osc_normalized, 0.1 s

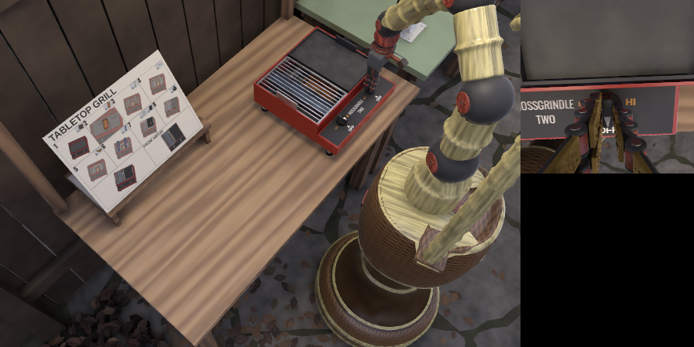R 332 -355 936, -1 0 -100, -24 -97 0, 11. Base. Camera 184 794 2218, 23 -44 -87, -89 -45 0

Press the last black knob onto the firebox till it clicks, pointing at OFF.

[0.002, 0.001, -0.003, 0.000, 0.000, 0.000, 1.00, 0.000, 0.000, 0.000]
